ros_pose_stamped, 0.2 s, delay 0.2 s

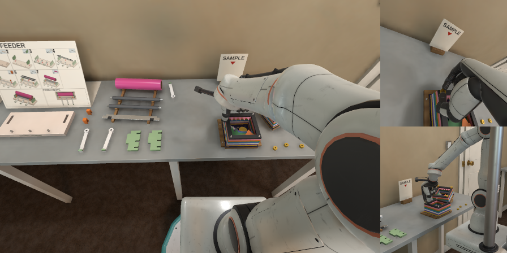R 516 -9 859, 0 0 -100, 87 -49 0, 2, tips 25 50 154, 26 82 156, 9 64 89, -15 61 79, -31 60 72. Base. Head 0 54. Camera 13 156 1473, 58 0 -81, 0 -100 0
pose: {position: {x: 0.5158, y: -0.0089, z: 0.8586}, orientation: {x: 0.863, y: 0.505, z: 0.002, w: 0.001}}
gripper: {position: 0.0020}
thumb: {thumb_x: 0.0248, thumb_y: 0.0497, thumb_z: 0.1542}
index: {index_x: 0.0257, index_y: 0.0817, index_z: 0.1560}
middle: {middle_x: 0.0091, middle_y: 0.0642, middle_z: 0.0890}
ring: {ring_x: -0.0147, ring_y: 0.0612, ring_z: 0.0794}
little: {little_x: -0.0313, little_y: 0.0596, little_z: 0.0723}
base: {forward: 0.0000, left: 0.0000, turn_left: 0.000}
head: {pan: -0.001, tilt: 0.949}

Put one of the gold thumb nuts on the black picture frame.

pose: {position: {x: 0.5140, y: -0.0070, z: 0.8580}, orientation: {x: 0.949, y: 0.315, z: 0.002, w: 0.001}}
gripper: {position: 0.0000}
thumb: {thumb_x: 0.0248, thumb_y: 0.0617, thumb_z: 0.1502}
index: {index_x: 0.0277, index_y: 0.0697, index_z: 0.1500}
middle: {middle_x: 0.0091, middle_y: 0.0642, middle_z: 0.0900}
ring: {ring_x: -0.0151, ring_y: 0.0617, ring_z: 0.0790}
little: {little_x: -0.0306, little_y: 0.0595, little_z: 0.0722}
